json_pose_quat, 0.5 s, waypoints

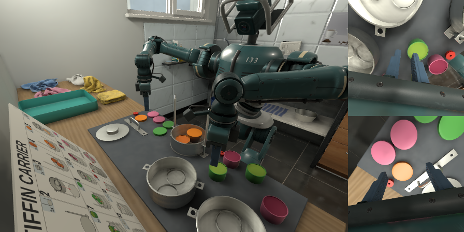R 417 -279 99, -1 1 -100, 55 84 0, 77. L 487 182 110, 0 0 -100, -90 -43 0, 22. Base. Camera 815 368 433, -59 -66 -47, -75 66 1
{"right": {"position": [0.417, -0.279, 0.099], "rotation": [0.004, -0.285, -0.958, -0.002], "gripper": 0.077}, "left": {"position": [0.487, 0.182, 0.110], "rotation": [0.002, 0.846, -0.534, -0.001], "gripper": 0.022}, "base": [0.000, 0.000, 0.000]}

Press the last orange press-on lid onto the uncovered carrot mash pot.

{"right": {"position": [0.438, -0.316, 0.076], "rotation": [0.001, -0.334, -0.943, 0.000]}}
